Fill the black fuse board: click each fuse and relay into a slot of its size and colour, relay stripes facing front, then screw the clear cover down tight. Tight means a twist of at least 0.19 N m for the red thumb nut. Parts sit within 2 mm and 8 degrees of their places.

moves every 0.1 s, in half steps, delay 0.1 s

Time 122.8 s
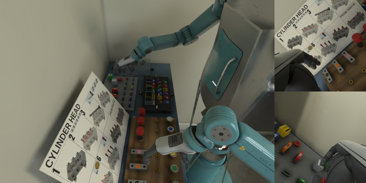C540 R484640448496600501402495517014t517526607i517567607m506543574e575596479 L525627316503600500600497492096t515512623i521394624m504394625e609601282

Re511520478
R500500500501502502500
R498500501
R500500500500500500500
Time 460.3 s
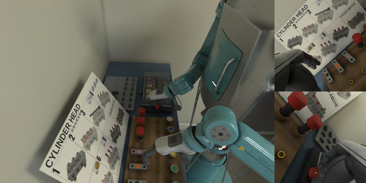C540 R527655405509595529405500531008t511530624i516561624m507545563e589612443 L525627316503600500600497492096t515512623i521394624m504394625e608602281

R499500496497470499500t499500500i500499500
R501500494497456499500t499499500i500501500
R502500496497448499500t499499500i500501500e495490564
R503500498498444501500t500499499i500501499
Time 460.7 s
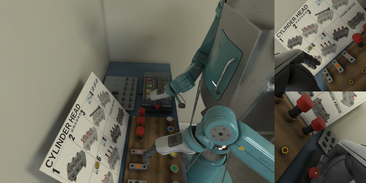C540 R527655404502595530400500507012t511528624i515564625m507545563e589611453 L525627316503600500600497492096t515512623i521394624m504394625e608602281

R503500501498442501500t500498499i500502499
R503500501500442500500t500497500i500503500
R502500503500448500500
R501500504500468500500t498498500i500501501
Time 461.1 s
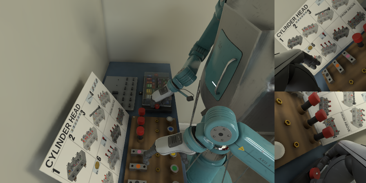C540 R528655403490596528406500466015t514526624i515566624m507545563e587607466 L525627316503600500600497492096t515512623i521394624m504394625e608602281

Rt496498499i500499500
Rt494498499
Rt493497499
Rt498497501i500499501m499498512
